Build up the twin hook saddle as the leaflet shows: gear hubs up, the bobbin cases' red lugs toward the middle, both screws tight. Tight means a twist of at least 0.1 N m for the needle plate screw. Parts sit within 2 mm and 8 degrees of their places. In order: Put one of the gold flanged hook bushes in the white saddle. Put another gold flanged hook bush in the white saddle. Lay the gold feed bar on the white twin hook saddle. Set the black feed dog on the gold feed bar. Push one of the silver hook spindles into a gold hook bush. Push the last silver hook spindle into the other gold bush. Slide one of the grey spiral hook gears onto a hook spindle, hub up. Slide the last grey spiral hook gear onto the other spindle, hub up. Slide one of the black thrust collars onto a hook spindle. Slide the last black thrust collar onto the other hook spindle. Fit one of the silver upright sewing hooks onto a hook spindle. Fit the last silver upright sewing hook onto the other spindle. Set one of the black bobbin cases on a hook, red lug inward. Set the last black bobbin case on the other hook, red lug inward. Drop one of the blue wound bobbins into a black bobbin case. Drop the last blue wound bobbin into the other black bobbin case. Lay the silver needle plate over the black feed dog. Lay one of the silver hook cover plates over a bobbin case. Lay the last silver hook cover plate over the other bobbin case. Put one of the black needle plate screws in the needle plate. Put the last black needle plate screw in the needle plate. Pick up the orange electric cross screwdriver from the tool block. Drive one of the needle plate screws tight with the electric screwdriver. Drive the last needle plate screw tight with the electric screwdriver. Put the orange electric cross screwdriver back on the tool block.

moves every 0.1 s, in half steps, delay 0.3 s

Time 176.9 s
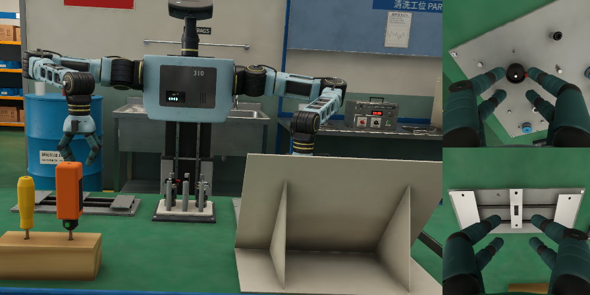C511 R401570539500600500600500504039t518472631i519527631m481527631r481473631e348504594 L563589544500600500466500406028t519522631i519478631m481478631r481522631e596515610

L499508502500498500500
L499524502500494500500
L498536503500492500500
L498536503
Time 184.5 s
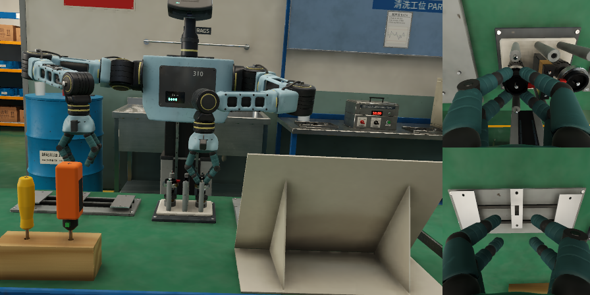C511 R400570539500600500600500504039t518472631i519527631m481527631r481473631e348505594 L490577533500600500400500498008t519512630i519488630m481487630r481513630e560519564

Lt500497499i500504498m500505498r500495498
Lt500501500i500501500m500500501r500501500
Lt500502500i500498500m500498500r500502500
Lt500504500i500496500m500496500r500504500
Lt500504500i500496500m500496500r500503500
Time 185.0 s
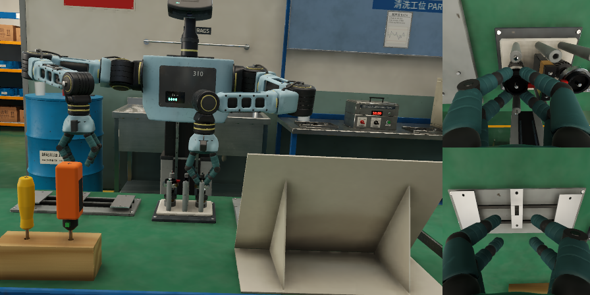C511 R400570539500600500600500504039t518472631i519527631m481527631r481473631e348505594 L490577533500600500400500498008t519512630i519487630m481487630r481513630e560519564

Lm500496500r500503500
hold
Lm500497500r500500499
Lt500502500i500499500m500499500r500501500
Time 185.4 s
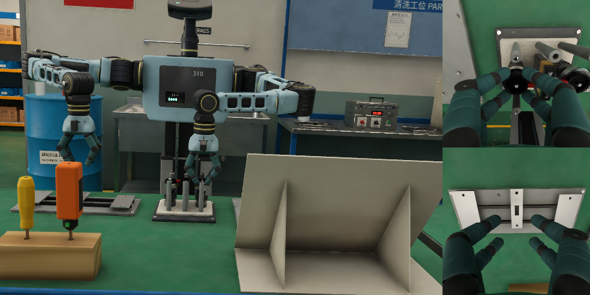C511 R400570539500600500600500504039t518472631i519527631m481527631r481473631e348505594 L490577533500600500400500498017t519516630i519483630m481484630r481517630e560519564

Li500498500m500499500
Lt499502501i500498501m500499501r500502501
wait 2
Lt500501500
hold
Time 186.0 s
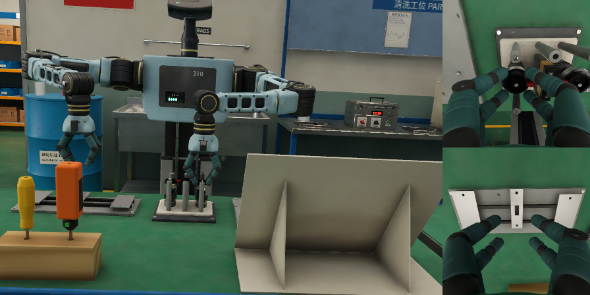C511 R400570539500600500600500504039t518472631i519527631m481527631r481473631e348505594 L490577533500600500400500498023t518519631i519481631m481480631r481519631e560519564

L503500502
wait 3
L502498504t500495500i500505500m500505500r500496500
hold
Lt500495500i500505500m500505500r500496500
Lt500495500i500505500m500505500r500496500
Lt500499500i500501500m500505500r500498500
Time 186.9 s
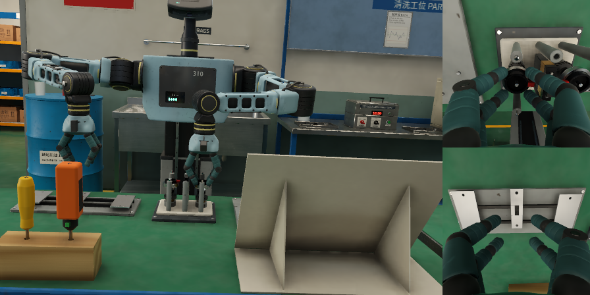C511 R400570539500600500600500504039t518472631i519527631m481527631r481473631e348505594 L490577533500600500400500498018t519517631i519483631m481483631r481517631e560519564

Lt500498499i500504499m500503499
Lt500496498i500506497m500506497r500495498
L502500501
hold
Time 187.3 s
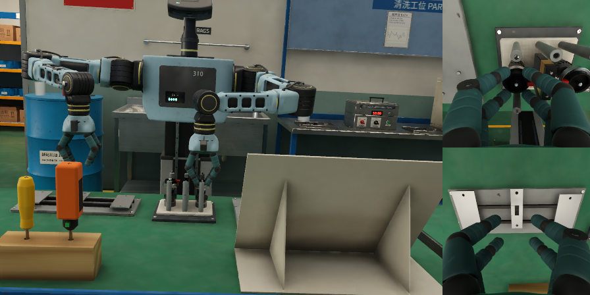C511 R400570539500600500600500504039t518472631i519527631m481527631r481473631e348505594 L490577533500600500400500498015t519516632i519484632m481485632r481516631e560519564

Li500506498
hold
hold
hold
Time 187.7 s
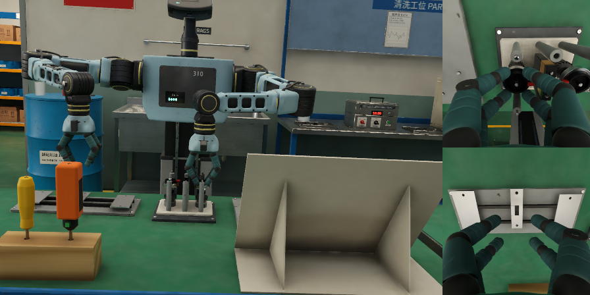C511 R400570539500600500600500504039t518472631i519527631m481527631r481473631e348505594 L490577533500600500400500498015t519516631i519484631m481485631r481516631e560519564

L500498503
hold
hold
hold
L499498502
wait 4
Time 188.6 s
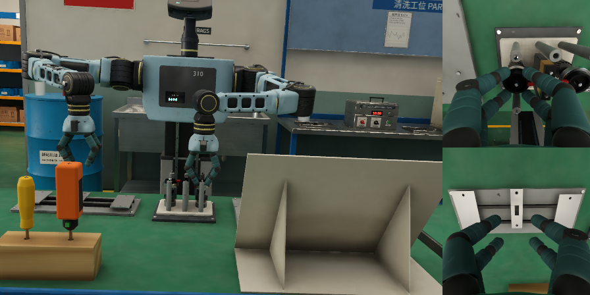C511 R400570539500600500600500504039t518472631i519527631m481527631r481473631e348505594 L490577533500600500400500498015t519516631i519484631m481485631r481516631e560519564

Lt500497499i500505499m500505499r500496499
Lt500500499i500501499m500501499r500499499
Lt500503500i500497500m500497500r500503500
Lt499504500i500496500m500495500r500504500
Lt499504500i500495500m500494500
Li500497500m500497500
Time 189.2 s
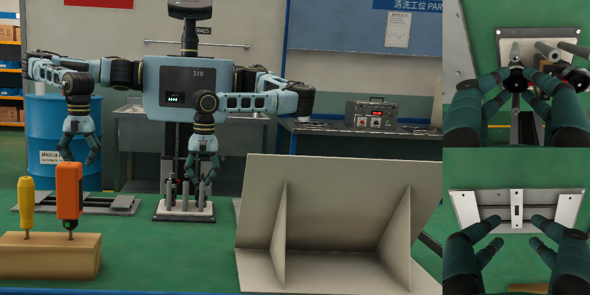C511 R400570539500600500600500504039t518472631i519527631m481527631r481473631e348505594 L490577533500600500400500498016t519516631i519484631m481485631r481516631e560519564

Lt500501500
hold
hold
hold
hold
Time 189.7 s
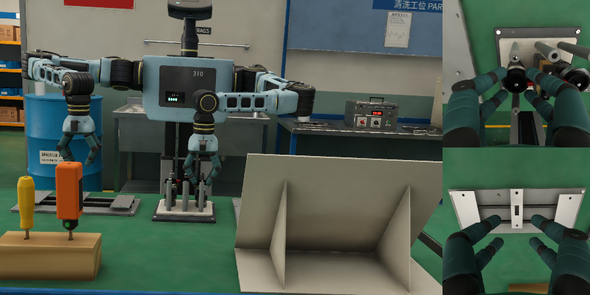C511 R400570539500600500600500504039t519472631i519527631m481527631r481473631e348505594 L490577533500600500400500498024t518520631i519480631m481480631r481520631e560519564

hold
L503474502t500506500i500495500m500494500r500506500
L513452500500502500500
L544442489500520500500i500495500m500495500r500505500
L584454477500542500500
L621482466500558500500
L645512459500566500500
L653538458501570498500
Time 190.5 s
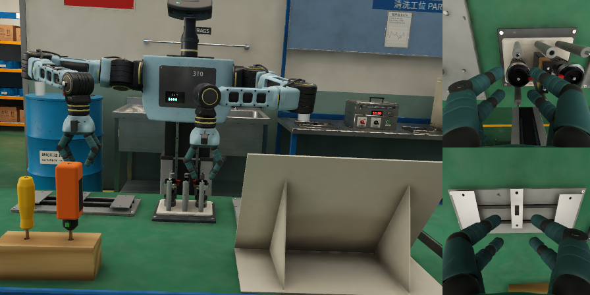C511 R400570539500600500600500504039t518472631i519527631m481527631r481473631e348505594 L493571532500600500400500503034t518526631i519475631m481475631r481525631e564516565

L654554456501574498500
L653562458501574498500
L653564458498574499500
L649566460498572499500
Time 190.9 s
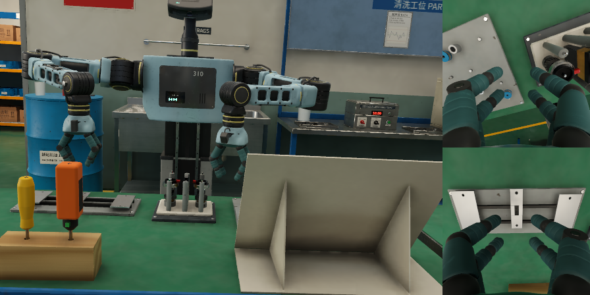C511 R400570539500600500600500504039t518472631i519527631m481527631r481473631e348505594 L516573525499600500408499539036t518526631i519474631m481474631r481526631e577516575

L641562461498568499500
L617554468498556499500e510508516
L588542475498542499500e505500509
L554526487498526499500e502498504
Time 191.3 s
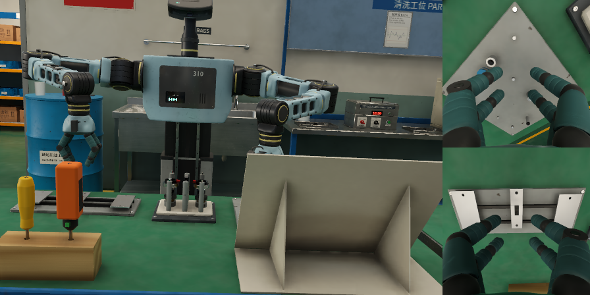C511 R400570539500600500600500504039t518472631i519527631m481527631r481473631e348505594 L538582519499600501429499570036t518526631i519474631m481474631r481526631e582518581

Le498504499
hold
hold
hold
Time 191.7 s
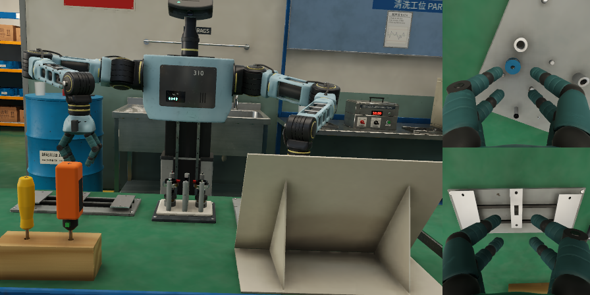C511 R401570539500600500600500504039t518472631i519527631m481527631r481473631e348504594 L555590514500600501451499587036t518526631i519474631m481474631r481526631e584519583

hold
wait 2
L496498502
hold
hold
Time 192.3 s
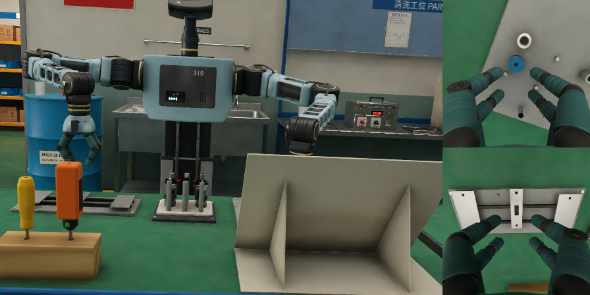C511 R400570539500600500600500504039t518472631i519527631m481527631r481473631e348504594 L555590514500600500452500588036t518526631i519474631m481474631r481526631e583519583

hold
hold
L502516501
L502532501
L502540501
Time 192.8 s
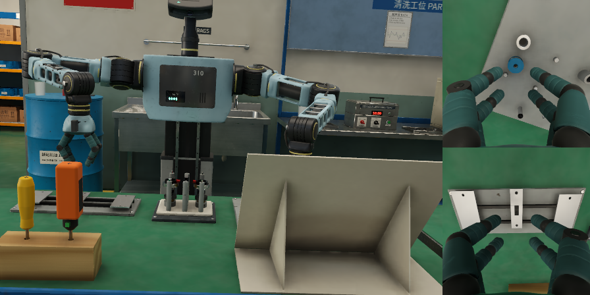C511 R400570539500600500600500504039t518472631i519527631m481527631r481473631e348504594 L555590514500600500452500588036t518526631i519474631m481474631r481526631e583519583

L502536501
L502522501
L500512503
hold
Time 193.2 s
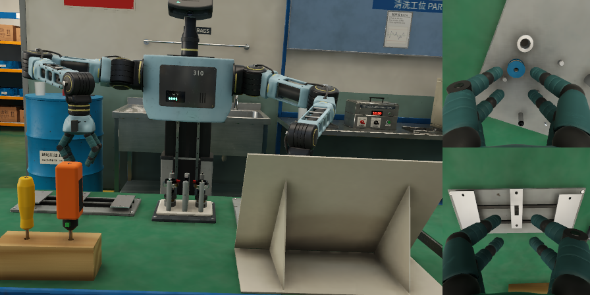C511 R400570539500600500600500504039t518472631i519527631m481527631r481473631e348504594 L555595513500600501452499587036t518526631i519474631m481474631r481526631e583521583

hold
hold
hold
hold
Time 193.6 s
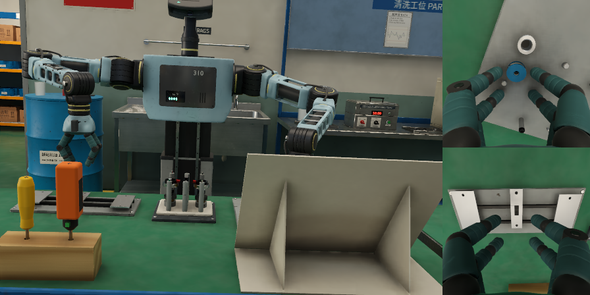C511 R400570539500600500600500504039t519472631i519527631m481527631r481473631e348504594 L555597513500600500452500588036t518526631i519474631m481474631r481526631e582522582

hold
L502500501
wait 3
Lt500495500i500505500m500505500r500495500
hold
Lt500495500i500505500m500505500r500495500
Lt500495500i500505500m500505500r500495500
Lt500495500i500505500m500505500r500495500
Lt500495500i500505500m500505500r500495500
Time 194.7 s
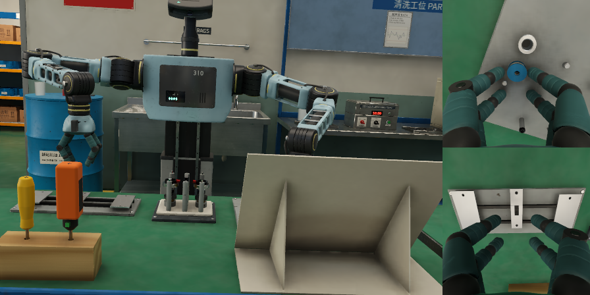C511 R400570539500600500600500504039t518472631i519527631m481527631r481473631e348504594 L555597513500600500452500588028t518522631i519478631m481478631r481522631e582522582

Lt500501500i500501500m500505500r500495500
Lt500501500m500505500r500495500
Lm500505500r500495500
Lm500505500r500495500
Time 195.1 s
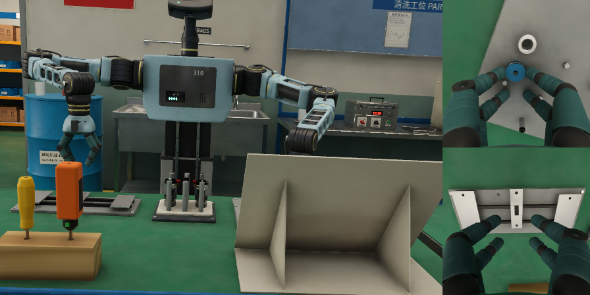C511 R400570539500600500600500504039t518472631i519527631m481527631r481473631e348504594 L555597513500600500452500588023t518518631i519479632m481483631r481517631e582522582

Lm500505500r500495500
Lm500505500r500495500
Lm500505500r500495500
Lm500505500r500495500
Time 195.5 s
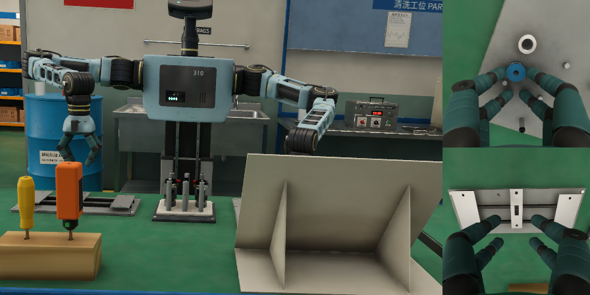C511 R400570539500600500600500504039t518472631i519527631m481527631r481473631e348504594 L555597513500600500452500588024t518520631i519479631m481489631r481511631e582522582

Lt500496499i500506498m500503498r500497498
Lt500493498i500511497m500508496r500493496
L500494503t500492497i500511496m500508495r500492495
L500486503i500511497m500508496r500492496
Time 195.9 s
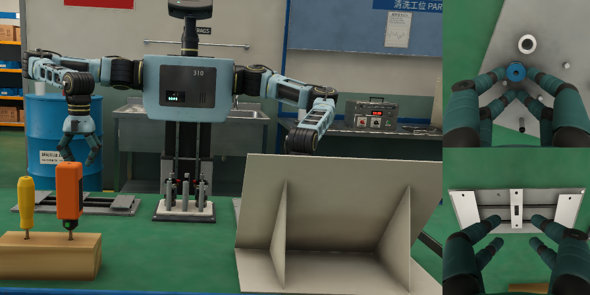C511 R400570539500600500600500504039t518472631i519527631m481527631r481473631e348504594 L555597513500600500452500588024t518519631i519480631m481493631r481507631e582522582

L500474503t500493498
L499462502
L499462502
hold
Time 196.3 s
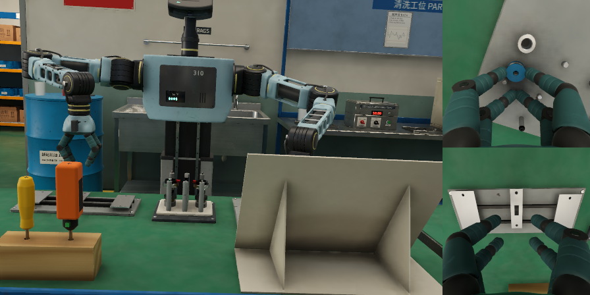C511 R400570539500600500600500504039t518472631i519527631m481527631r481473631e348504594 L555596514500600500452500588021t518518631i519481631m481494630r481506630e583521583

L502486501
hold
hold
hold
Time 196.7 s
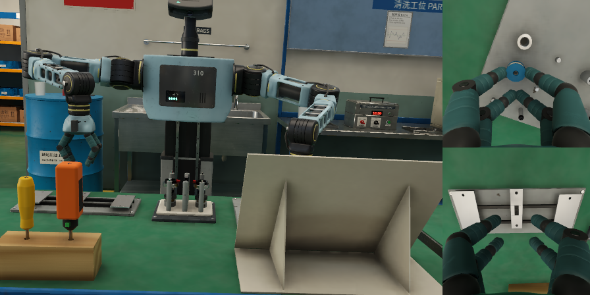C511 R400570539500600500600500504039t518472631i519527631m481527631r481473631e348504594 L555591513500600500452500588021t518518631i519481631m481494630r481506630e583520583

L483486509
L461472517
L424456529500502500500
L395448539
L370442548
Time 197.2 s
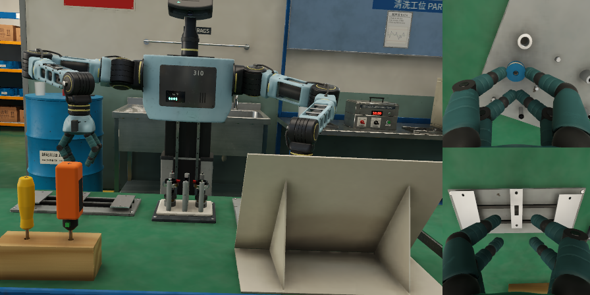C511 R401570539500600500600500504039t518472631i519527631m481527631r481473631e348504594 L554590514500600500452500588021t518518631i519481631m481494630r481506630e583519583

L358440554e476484469
L353438554500502500500e465482457
L351438556e454480448
L350440558502502501500
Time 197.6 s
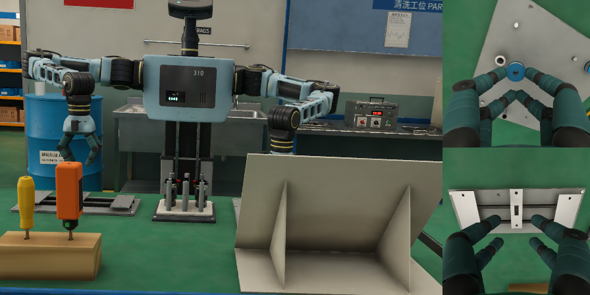C511 R400570539500600500600500504039t518472631i519527631m481527631r481473631e348504594 L540583519500600500452500588021t518518631i519481631m481494630r481506630e583518582

L353444557
L364460553502502501500
L384482546
L421514532
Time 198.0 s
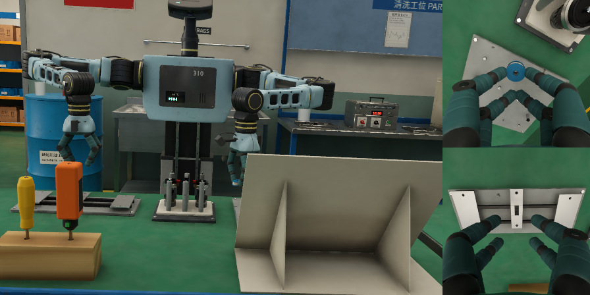C511 R400570539500600500600500504039t518472631i519527631m481527631r481473631e348505594 L516573527501600499453501588021t518518631i519481631m481494630r481506630e576515574

L458536518
L485536509
hold
hold
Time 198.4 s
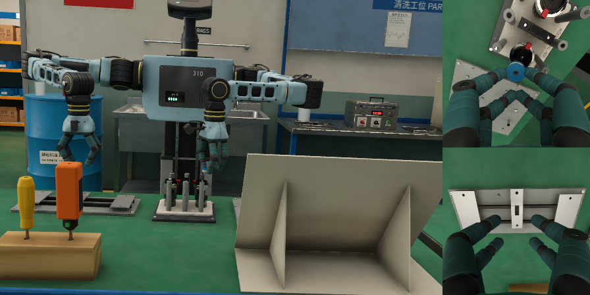C511 R400570539500600500600500504039t518472631i519527631m481527631r481473631e348505594 L495570535501600500454500589021t518518631i519481631m481494630r481506630e564515565

hold
hold
L503502500
L504506501
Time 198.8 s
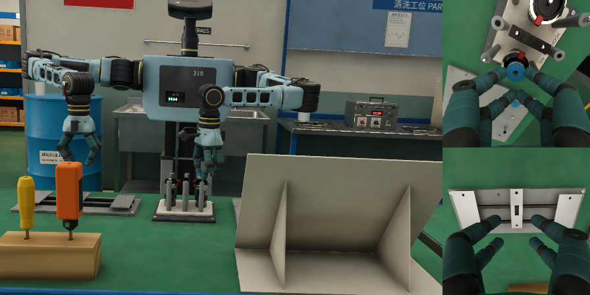C511 R400570539500600500600500504039t518472631i519527631m481527631r481473631e348505594 L493573536500600500454500589021t518518631i519481631m481494630r481506630e564516565

L504508501
L503510502
L503510502
L503510502
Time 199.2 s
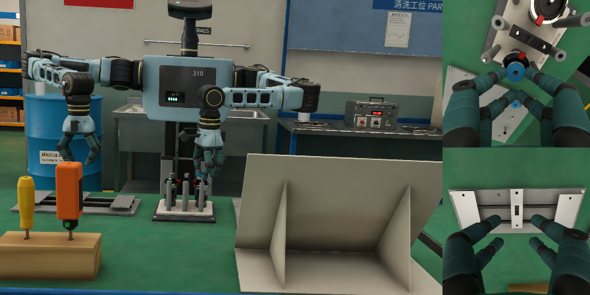C511 R400570539500600500600500504039t518472631i519527631m481527631r481473631e348505594 L494574535500600500454500589021t518518631i519481631m481494630r481506630e564517565

hold
hold
hold
Lt500497499i500506498m500504498r500496498
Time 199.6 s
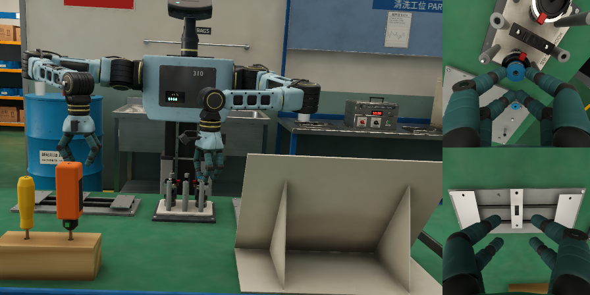C511 R400570539500600500600500504039t518472631i519527631m481527631r481473631e348505594 L494576535500600500454500589021t518518631i519481631m481494630r481506630e564517566

Lt500501500i500501500m500499500r500499500
Lt500502500i500498500m500498500r500502500
Lt500504500i500496500m500496500r500504500
Lt500508500i500492500m500487500r500514500
Lt500508500i500491500m500486501r500515501
Lt500505500m500488501
Lt500498500i500501500m500493500
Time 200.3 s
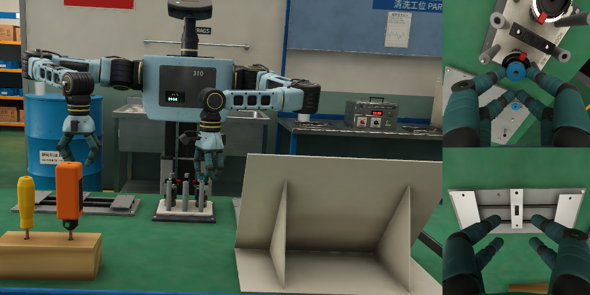C511 R400570539500600500600500504039t518472631i519527631m481527631r481473631e348505594 L494576535500600500454500589027t518521631i519478631m481491630r481509630e564518566

Li500505500r500503500
Lm500498500r500502500
hold
hold
